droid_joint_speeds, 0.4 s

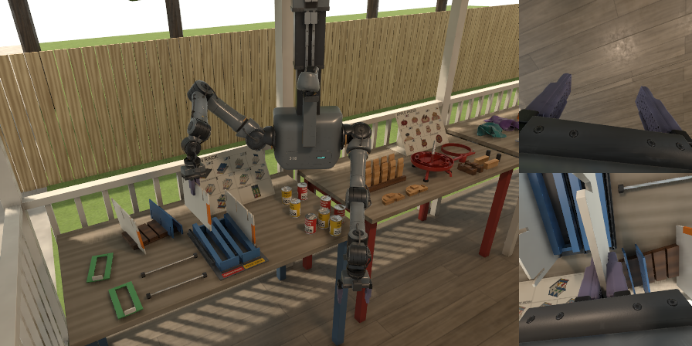R joints 12 133 -18 121 -63 32 -96, 323 -512 1062, 4 -2 -100, 56 -83 4, 10. L joints 51 -8 -7 40 -1 -91 12, 674 126 775, 0 0 -100, 0 100 0, 94. Torso joints 350. Base. Camera 1784 -166 1872, -89 -4 -44, -2 100 -4

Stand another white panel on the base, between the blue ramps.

[-0.43, -0.17, 0.58, 0.51, 0.13, -0.37, 0.94, 1.00, 0.00, 0.00, 0.00, 0.01, 0.00, 0.00, 0.00, 0.00, 0.000, 0.000, 0.000, 0.000]
